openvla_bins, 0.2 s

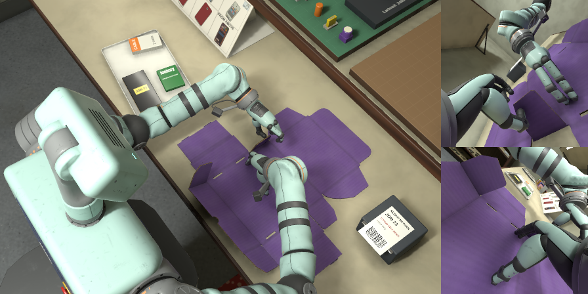R 99 80 1477, -1 50 87, -44 -78 44, 81, tips 13 -11 103, 18 89 104, 4 90 105. L 139 -19 1482, 34 71 62, -68 -27 68, 22, tips 14 -15 92, 13 -63 92, 5 -37 62. Base. Camera 1312, 0 -52 -85

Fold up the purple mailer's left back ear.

128 128 128 128 128 128 228 128 128 128 128 128 128 128 128 128 138 143 129 145 114 145 75 128 129 128 128 128 128 128 128 128 128 128 128
